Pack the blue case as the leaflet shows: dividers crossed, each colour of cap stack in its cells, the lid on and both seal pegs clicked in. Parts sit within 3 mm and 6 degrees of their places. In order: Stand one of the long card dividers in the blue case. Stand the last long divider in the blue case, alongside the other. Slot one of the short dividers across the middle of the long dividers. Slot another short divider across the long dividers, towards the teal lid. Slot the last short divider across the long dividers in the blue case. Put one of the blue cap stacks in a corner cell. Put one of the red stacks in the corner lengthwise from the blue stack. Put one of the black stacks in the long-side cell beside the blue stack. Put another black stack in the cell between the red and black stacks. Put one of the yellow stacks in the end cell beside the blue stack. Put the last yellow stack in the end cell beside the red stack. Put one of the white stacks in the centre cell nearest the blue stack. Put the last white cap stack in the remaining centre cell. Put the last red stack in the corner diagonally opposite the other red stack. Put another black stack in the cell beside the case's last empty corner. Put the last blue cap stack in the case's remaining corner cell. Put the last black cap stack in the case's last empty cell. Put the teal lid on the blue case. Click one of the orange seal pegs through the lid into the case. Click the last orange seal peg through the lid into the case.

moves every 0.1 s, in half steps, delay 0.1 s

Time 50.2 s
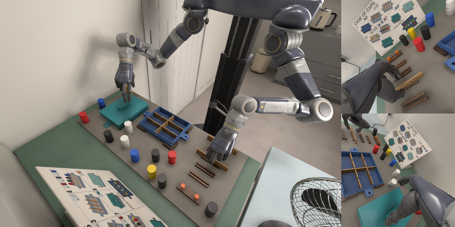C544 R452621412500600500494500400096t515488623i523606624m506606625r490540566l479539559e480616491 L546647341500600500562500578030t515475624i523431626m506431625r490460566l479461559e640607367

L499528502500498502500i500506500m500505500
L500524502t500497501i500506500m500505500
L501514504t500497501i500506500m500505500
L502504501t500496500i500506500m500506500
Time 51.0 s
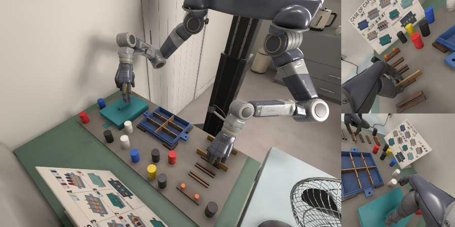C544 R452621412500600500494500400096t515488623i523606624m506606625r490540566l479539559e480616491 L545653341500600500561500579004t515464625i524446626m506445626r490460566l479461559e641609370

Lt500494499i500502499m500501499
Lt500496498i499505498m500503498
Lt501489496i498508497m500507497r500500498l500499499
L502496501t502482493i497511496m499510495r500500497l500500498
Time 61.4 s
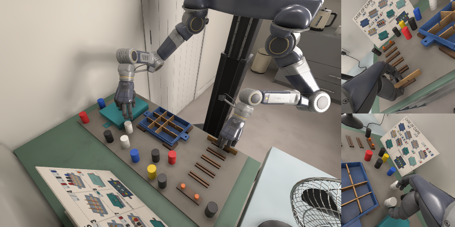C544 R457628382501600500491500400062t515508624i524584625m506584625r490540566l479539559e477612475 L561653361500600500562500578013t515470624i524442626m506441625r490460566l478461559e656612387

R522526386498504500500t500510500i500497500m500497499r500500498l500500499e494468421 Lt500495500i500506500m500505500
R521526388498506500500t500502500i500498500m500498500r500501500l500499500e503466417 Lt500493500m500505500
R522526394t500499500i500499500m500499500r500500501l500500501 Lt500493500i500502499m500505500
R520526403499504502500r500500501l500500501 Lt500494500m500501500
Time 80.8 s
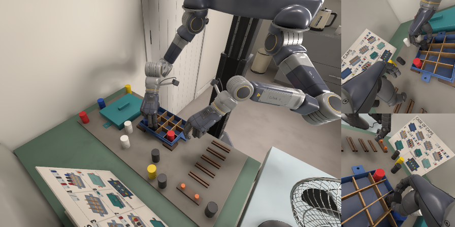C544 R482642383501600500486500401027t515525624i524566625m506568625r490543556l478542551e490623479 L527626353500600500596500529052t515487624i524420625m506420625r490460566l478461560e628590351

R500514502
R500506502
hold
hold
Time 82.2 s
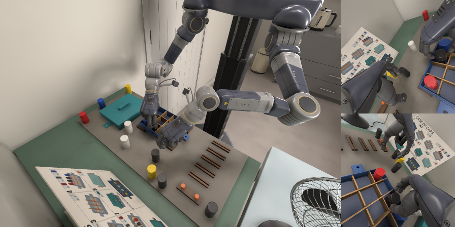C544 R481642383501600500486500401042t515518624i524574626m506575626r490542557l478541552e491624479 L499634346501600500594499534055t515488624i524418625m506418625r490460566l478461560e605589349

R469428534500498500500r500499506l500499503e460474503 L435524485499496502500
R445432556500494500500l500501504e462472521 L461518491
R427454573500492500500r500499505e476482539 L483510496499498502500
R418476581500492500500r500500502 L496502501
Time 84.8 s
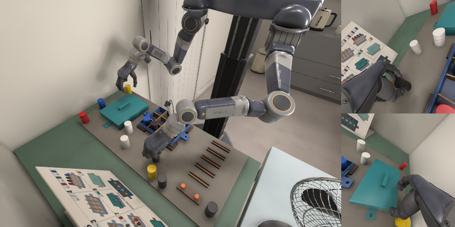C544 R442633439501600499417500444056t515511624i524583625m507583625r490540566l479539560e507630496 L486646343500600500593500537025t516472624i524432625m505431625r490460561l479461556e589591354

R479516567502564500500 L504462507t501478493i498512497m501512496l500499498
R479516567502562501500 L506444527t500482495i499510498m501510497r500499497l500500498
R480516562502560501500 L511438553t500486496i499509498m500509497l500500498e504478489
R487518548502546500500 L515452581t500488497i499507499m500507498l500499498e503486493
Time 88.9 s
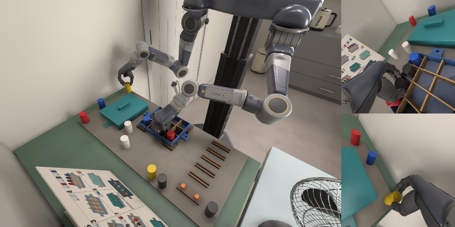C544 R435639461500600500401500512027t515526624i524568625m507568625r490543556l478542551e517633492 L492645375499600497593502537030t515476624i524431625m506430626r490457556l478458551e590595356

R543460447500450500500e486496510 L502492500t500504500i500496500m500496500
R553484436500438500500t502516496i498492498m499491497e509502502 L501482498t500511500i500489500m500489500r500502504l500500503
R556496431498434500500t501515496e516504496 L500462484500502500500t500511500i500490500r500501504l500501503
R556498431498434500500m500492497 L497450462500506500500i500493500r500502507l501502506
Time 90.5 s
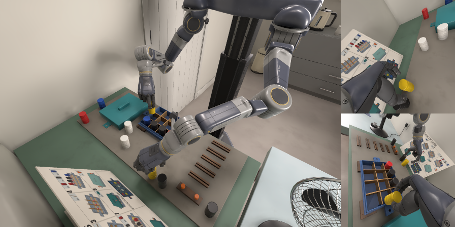C544 R478633403501600500516500401028t515526624i524568625m506568625r490543556l478542551e492624490 L484640325500600500599500512056t515489624i524418625m506418626r490459565l478461559e583585354

R511508487
R504502499500498500500t502516496
R500500502
hold
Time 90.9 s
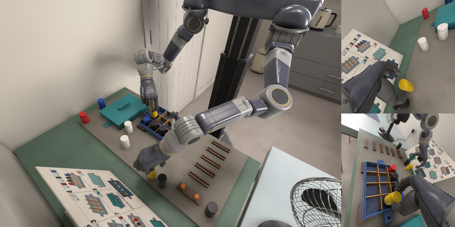C544 R480634401500600500524500403028t515526624i524568625m506568625r490543556l478542551e489623488 L484640325500600500599500512056t515489624i524418625m506418626r490459565l478461559e583585354

hold
hold
R502506501 L500510502t500491500i500508500m501509499
R503514503 L500522502t500487500i500512500m501512499
R501526504499500502500 L500528502t500488500i500512500m500512500
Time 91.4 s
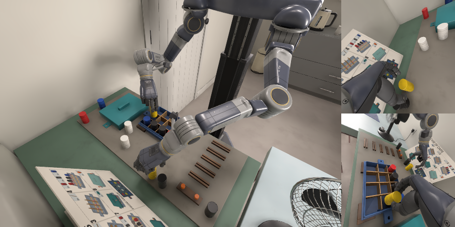C544 R480635401500600500524500403028t515526624i524568625m506568625r490543556l478542551e490623488 L484641325500600500599500512051t515487624i524420625m506421626r490459565l478461559e582585354

R500534502 L500524502t500491500i500505500m500505500
R502534501 L501514504500500498500t500498500i500504500m500504500
R502528501e510504506 L502504501t500496499i499504499m500504499
R500522500 Lt502481494i498511497m499511496r500500498l501500498
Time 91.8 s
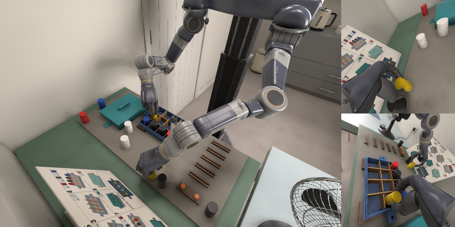C544 R480641401499600499524499403028t515526624i524568625m506568625r490543556l478542551e495626489 L483646325500600500599500512030t515476624i524431625m506431625r490459565l478461559e581587355

R500514500 Lt503467488i498516495m499516494r500500497
R502506501 Li498516495m499515494r500500497l501500497
Lt503471490r500500497
Lt502480494i498512497m500511496r500500497l500500498
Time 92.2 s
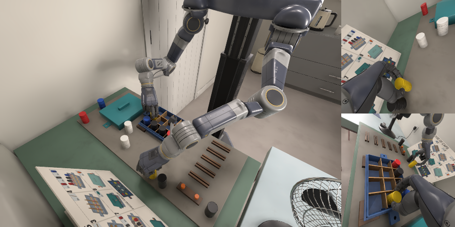C544 R479645401499600499524499403028t515526624i524568625m506568625r490543556l478542551e496626490 L483646325501600500599499512026t515474624i524433625m506433625r490459563l479461557e581587355

Lt502483495i499510498m501509497l500500498
Lt502485496i499509498m501508498r500499497l500499498
Lt501486497i499508498m500507498l500499498
Lt501488497i499507498r500499497l500499498
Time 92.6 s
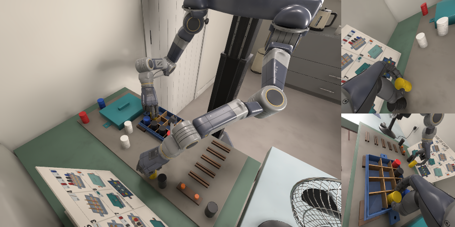C544 R479645401499600499524499403028t515526624i524568625m506568625r490543556l478542551e496626490 L483646325501600500599499512027t515475624i524433625m506433625r490459560l479460554e581587355

Lm500506498l500499498
Lt501488497i499506498r500499498
Li499506499l500499499
Lt501486497i499507499m500507498r500499499
L503500503t501485497
hold
L503500503t501486497
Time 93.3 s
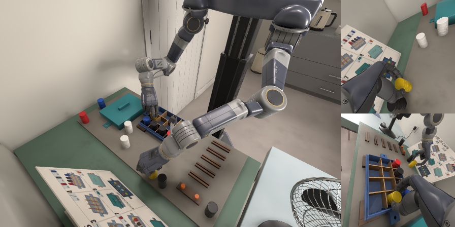C544 R479645401499600499524499403028t515526624i524568625m506568625r490543556l478542551e496626490 L483646325501600500599499512027t515475624i524433626m507433625r490457556l478458551e581587355

hold
hold
Rt500508498i500496499m500496499 L502476501
Rt500499500i500499500m500499500 L503448503
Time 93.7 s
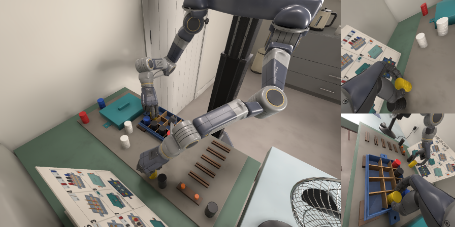C544 R479645401499600499524499403028t515526624i524568625m506568625r490543556l478542551e496626490 L484646325501600500599499512027t515475624i524433626m507433625r490457556l478458551e581587355

Rt500499500i500502500m500501500 L507414513500500502500e517464477
R502496501t500498500i500503500m500503500 L516398531t502488497m499507498e530460472
R502490501t500497500i500504500m500504500 L534416564500504500500e549476474
R500484500t500492500i500507500m500508500r500499502l500499501 L547452596500508500500i499506498m500506498e561496479
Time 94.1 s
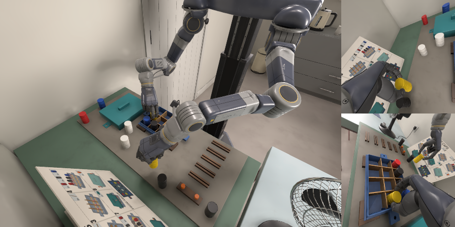C544 R479645401499600499524499403033t515523624i524571625m506571625r490543556l478542551e496626490 L485627330500600500599500511027t515475624i524433626m506433625r490457556l478458551e586581351

R490466494t500489500i500511500m500511500r500499504l501498505 L557480612502508500500e565512487
R474450484l500499503 L559494620502508500500e556516493
R440458463r500499506l501498503 L560500622502508500500t501485496i499507498m500507497e547516497
R409478444501500498500l501498503 L558502622501508498500t501484496i499508498e539518501
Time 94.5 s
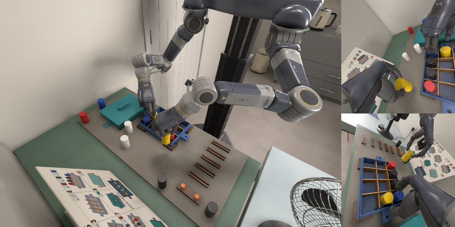C544 R475637398499600499524499403054t515512624i524581625m507582626r490542560l478540554e489623488 L498623354500600499600500505027t515476624i524433625m507433625r490457556l478458551e600582347

R396494436r500499505 L555520612501508498500t501483496m499508497e530526505
R399504438r500500502l500500502 L548538600502508500500i498509498e525534510
R428516455498500500500r500500502l500500502 L531548562e517534512
R461524476 L514548525500502500500
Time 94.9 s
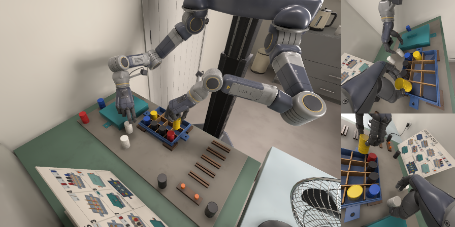C544 R453636385501600500524500403056t515511624i524582625m506582625r490540565l479539558e474610477 L509629376500600500600500500027t515475624i524433625m506433625r490457556l478458551e607587348

R486520491 L504532507t502486497i499507498m500507498
Lt501490498i499506499m500505499
hold
Li499505499
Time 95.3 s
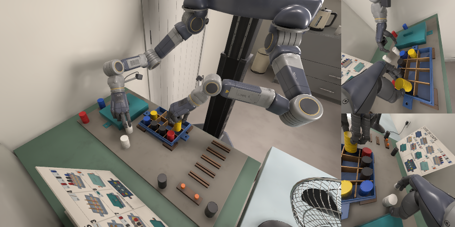C544 R450639383501600500524500403056t515511624i524582625m506582625r490540566l479538559e473608474 L509635378500600500600500500028t515476624i524433626m506433626r490457556l478458551e609591350

Lt501490498
L502500500t501491498m500504498
hold
Lt501492498
R500500502t500504500i500496500m500496500 Lt501490498
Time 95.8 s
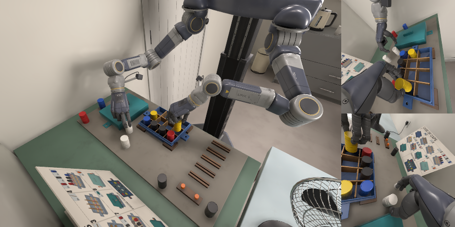C544 R450639383501600500524500403056t515511624i524582625m506582625r490540566l479538559e473608474 L509635377500600500600500500028t515476624i523433626m506433625r490457556l478458551e609591350

R500510502t500512500i500488500m500488500 L502504501t501489498m500505499
R500522502t500512500i500488500m500488500 L500512500500500502500t501487497i500506498m500505498
R501528504t500511500i499489500m500489500 L500524500499500502500
R501528504t500503500i499495500 L502530500499500502500t501488497
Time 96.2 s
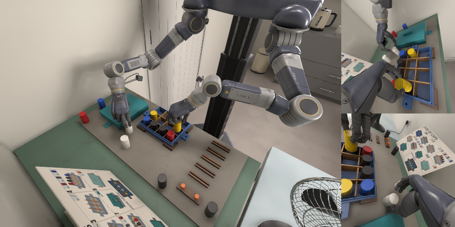C544 R450642383501600500524500403036t515521624i524572625m506572626r490540566l479538559e474609474 L509636377500600500600500500028t515476624i524433625m506433625r490457556l478458551e609592350

R500518502t500503500i500497500 L502532501t501487497m500506498
Rt501509498i500496499m500495498r500500499l500501500 L502530500t501486497i499507498
R502500501t502522494i499490497m499490496r500500497l500501498 L500522502
Rt502526491i498488496m499488495l501500497 L502512501
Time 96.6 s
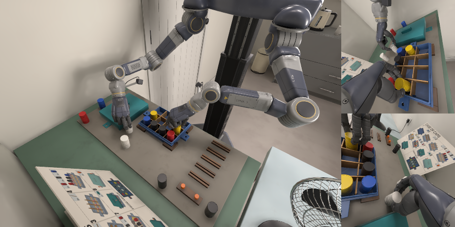C544 R449646383501600500524500403029t515524625i524567625m506568626r490540566l479539559e475610474 L509643377499600500600501500027t515475624i524433625m506433625r490457556l478458551e610596352

Rt502522493i498490497m500489496r500500497l501501497 L502506501
Rt501515496i499493498m500492497r500500497l501501498
Rt501512497i499494499m500494498r500500497l500500498
Rt501511497r500500497l500500498
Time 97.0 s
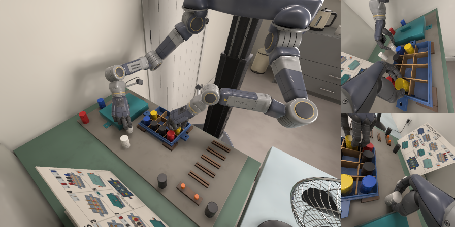C544 R450646383501600500524500403027t515525624i524567625m506567625r490540562l479540556e475611474 L509645377499600499600501500027t515475624i524433625m506433625r490457556l478458551e611597353

Ri499495499r500500497l500500498
Rt501511498m500495498l500501498
Rr500501497l500501498
hold
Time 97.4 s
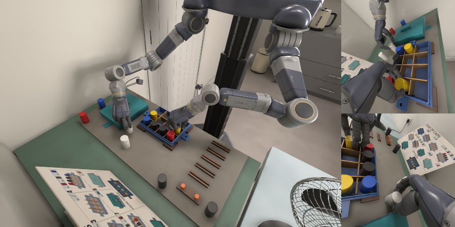C544 R450646383501600500524500403028t515525624i524567625m506567625r490540558l479540553e475611474 L509645377499600499600501500027t515475624i524433625m506433625r490457556l478458551e611597353

R502496501 Lt501489498i499505499m500505499
R502478501t500512497m500494498r499501499l500501499 Lt500496499i499502499m500502499
R502454501 Lt500501500i500499500m500499500
R507422503 Lt500502500i500498500m500498500
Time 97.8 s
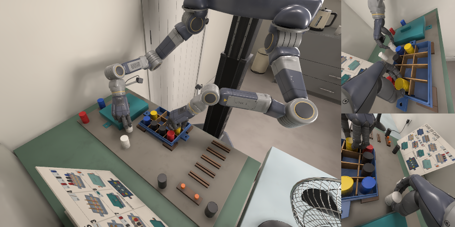C544 R450643383500600500524500403028t515525624i524567625m506567625r490542556l478542551e475610474 L509645377499600499600501500029t515476624i524432625m506433625r490457556l478458551e611597353

R520400506 Lt500503500i500497500m500497500
R557420515e490490509 L502492501t500504500i500496500m500496500
R599458526e512518524 L502482501t500509500i500490500m500489500r500502503l500500502
R623486533t501514496i499493498m500493497r500501499 L503460497r500502506l501502505e497476486
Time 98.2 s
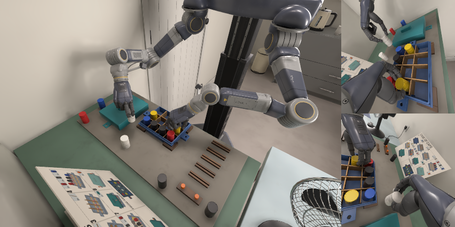C544 R458626385500600499524499403028t515525624i524567625m506567625r490542556l478542551e472607475 L509644377499600500600501500037t514480624i524428625m506428625r490457556l478458551e611597353

R627496532t501516496i499492498 L510438489500496500500i500494500r500502506l501503505e502466481
R620510529m500492498 L529428464500486500500r500500502l501502504e525466484
R605524526t502518495i499491497m500491497 L548432435500476500500r500500502l500500503e549468488
R566536517 L562454415501472498500r500500502l500500502
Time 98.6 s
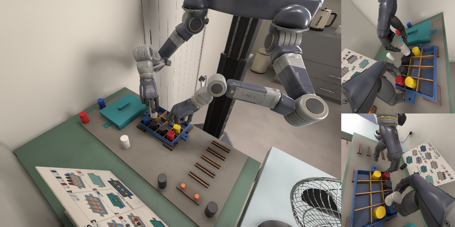C544 R484627392500600499524499403027t515525624i524567625m506567625r490543556l478542551e480616481 L513631372498600499600502507052t514487624i524420625m506420625r490460562l479461557e613591350

R526542506i499492498 L568478414501470498500r500501503l500500502
R504530501t501515496i499493498m500493497 L553492430501474498500r500500502
Rt501513497i499494499m500494498 L534498453500482498500r500500502
L517500477500492498500
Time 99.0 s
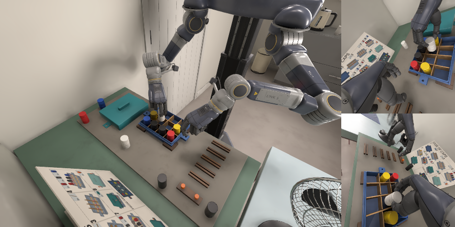C544 R490634393500600500524500403027t515525624i524567625m506567625r490543556l478542551e488622484 L525626355500600500596500527052t514487624i524420625m506420625r490460565l478461559e627589350

hold
hold
hold
hold
R499506502498500499500t501512497
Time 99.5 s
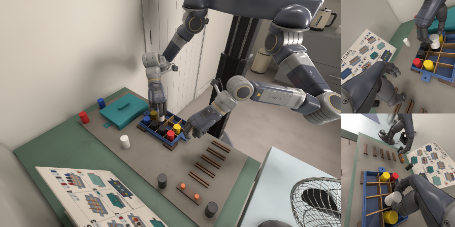C544 R490634393501600500524500403027t515525624i524567625m506568625r490543556l478542551e488622484 L527626353500600500596500529052t514487624i524420625m506420625r490460566l478461559e629589351

R499516502
R499526502498500499500
R499534502495500497500 L502498501
R499536502
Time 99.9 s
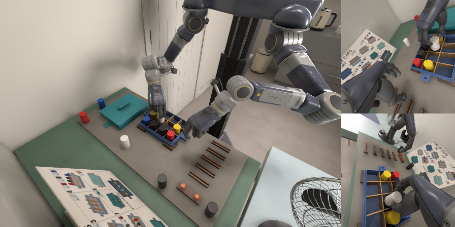C544 R489638393502600498524498403027t515525624i524567625m506568625r490543556l478542551e490623485 L527626353500600500596500529052t514487624i524420625m506420625r490460566l478461559e628589351

R500530502
R502522501
R502514501
hold
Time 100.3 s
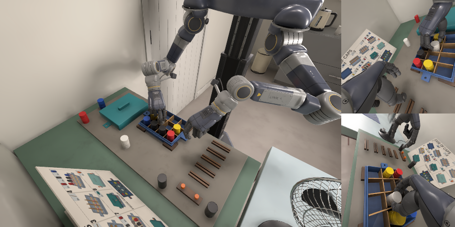C544 R489644393503600497524496403027t515525624i524567625m506568625r490543556l478542551e495626487 L527626353500600500596500529052t514487624i524420625m506420625r490460566l478461559e629589351

R500500502
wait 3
Rt501506499i499497499m500497499 Lt501502500i500498500m500498500
Rt499500500i500499500m500499500 L497500503e495494495
R500498502t500499500i500502500m500502500 L479502505e477494491
R500496502t500498500i500503500m500503500 L456506506500498500500e452496489
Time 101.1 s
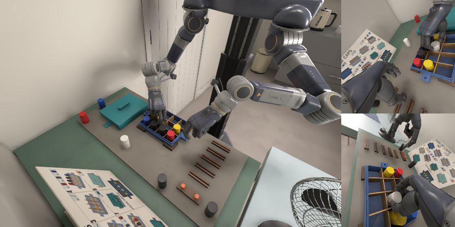C544 R489645393503600497524496403029t515524624i524567625m506568625r490543556l478542551e496626487 L526626353500600500596500529055t515488624i524419625m506418625r490460566l478461559e628588351

R500490502t500497500i500504500m500504500 L422510508500496500500e419500488
R500480502t500493500i500509500m500508500r500499502l500499501 L396514510e393496490
R497456505t500492500i500510500m500509500r500498506l501497503 L380518514498496500500e380494498
R488428509500504500500m500507500r500499504l500499504 L376518515e377492509
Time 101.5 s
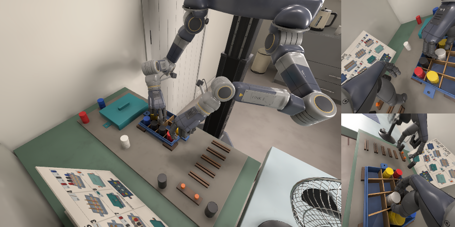C544 R489643393502600497524496403039t514520624i524573626m506573625r490542556l478542551e495626487 L511629354501600501595499530056t515489624i524418625m506418625r490460566l478461559e612588348

R460412524500510500500r500499503l500499503 L377516517499496502500e378490521
R431414539502518500500r500499505l501499505 L376516515499494502500e380490533
R405442551502524501500 L376516515e379486543
R391472559502528501500r500501503l501500504 L378518515499496502500e381482555
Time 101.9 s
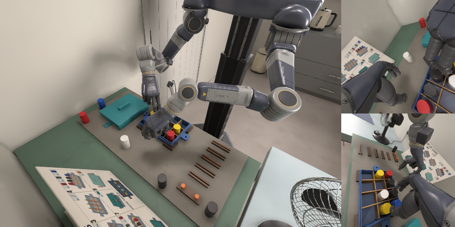C544 R480626398502600497516497401051t515514624i524580625m507580625r490540562l478539556e485619486 L483633357501600500594499533056t515489624i524418625m506418625r490460566l478461559e586585352

R391490559502528500500r500500502l500500501 L388516512499496502500
R398498555502526500500r500500501l500500501 L402516511499496502500
R399500553502526501500e488484528 L422516508
R396500556502528501500 L446518505499498502500
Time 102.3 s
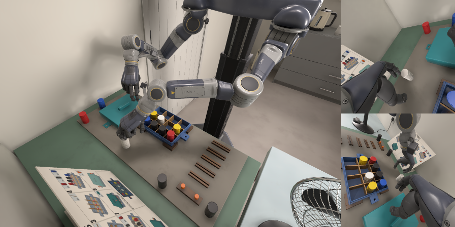C544 R457622410502600498496498400051t514514624i524580625m507580625r490540566l479539559e482617492 L459637360501600500593499536056t515489624i524418625m506418625r490460566l478461559e562581366

R409498548502524501500 L469512501
R437498536502518501500 L490504500
R466498520
R489498507500504502500
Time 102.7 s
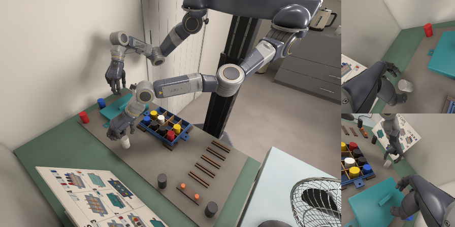C544 R437623421502600499479500402051t514514624i524580625m507580625r490540566l479539560e479614497 L450640361501600500593499537056t515489624i524418625m506418625r490460566l479461559e553580376

hold
hold
hold
hold
hold
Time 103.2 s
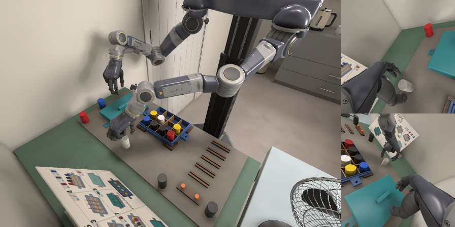C544 R435623421501600499477500403051t514514624i524580625m507580625r490540566l479539560e479613497 L450640361500600500593500537056t515489624i524418625m506418625r490460566l479461559e553580376

L506498499
R504498499
L506498501
hold
hold
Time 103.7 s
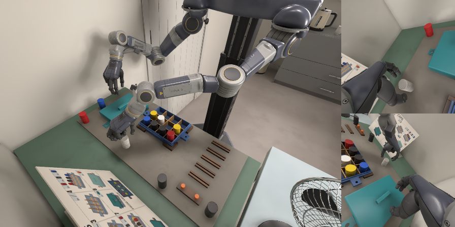C544 R435623421501600499477500403051t514514624i524580625m507580625r490540566l479539560e479613497 L450640361500600500593500537056t515489624i524418625m506418625r490460566l479461559e553580376

R500498498t501499500 Lt500498500i500501500m500501500
R483504490500508500500t501497500i500502500m500502500 L502510501t500490500i500509500m500509500
R460512479500520500500 L502522501t500487500i500512500m500512500
R430524463500532500500 L504526501502498500500t500489500i499512500m500512500
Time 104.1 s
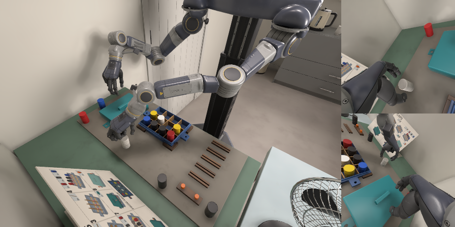C544 R434623420501600499475500403053t515513624i524581625m507581625r490540566l479539560e479613496 L450641361500600500593500537050t515486624i524421625m506421625r490460566l479461559e553580376

R404532449500542502500e468474458 L504522499t500498500i499501500m500502500
R392536443500550502500e461464450 L502514501t501485497i499507499m500507498r500500498l500500499
R388536442500552502500 Lt502471490i499514496m500514494r500500497l501500497
R392536443500550502500 L504498501t504463484i498520493m500519492r500500497
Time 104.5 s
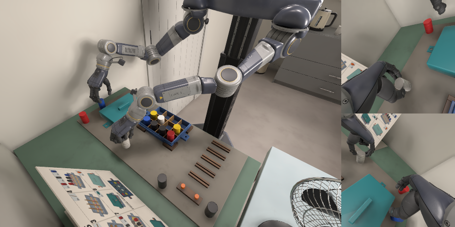C544 R414630410502600500447501415056t515511624i524582625m507582625r490540566l479539560e472608488 L450646361501600501593499537030t516475624i523430625m506430625r490460565l478461559e552582379

R399534448499546502500 Lt504466486i498519494m499517493r500500497l501499497
R425530460499534504500 Li497519494m499518493r500500497
R453524476499522504500 L504494501t504470488i497518495m499517494r500500497l500500498
R479512489499512504500 L504474501t503474491i498515496m500514495r500500497l500500498
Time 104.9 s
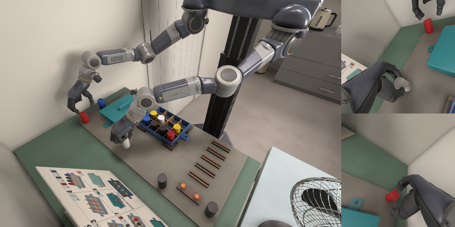C544 R393638400502600500423501436056t515511624i524582625m507582625r490540566l479539560e466598472 L450646361500600501593499537026t515473624i524432625m506432624r490460561l479460555e552582379

L507448503t502478493i498513497m500511496l500500498
R504498501500502502500 L516418506500502500500t502483495i498510497m500509497r500499498l500499498
L528400514500504500500t502486496i498509498m500507498l500499498e529466450
R504498501 L551418525500508500500t501488497i499507498m500506498r499499498e547478439
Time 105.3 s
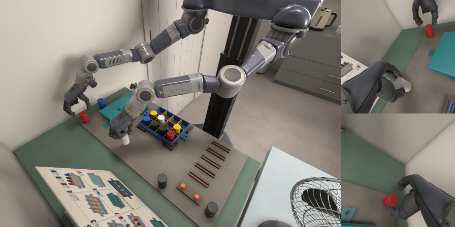C544 R389640398501600500420500440056t515511624i524582625m507582625r490540566l479539560e466596469 L451636361500600500593500537027t515473624i524432625m506432625r491460558l479460553e554579374

L574450536500510500500r499499499l500499499e563500438
L591472544502512500500t501483495i499510497m500508497e573512442
L605488553502516500500t502480494i499511497m500509497r500498499e582518446
L617496559501518498500t502478493i499511497m500510496
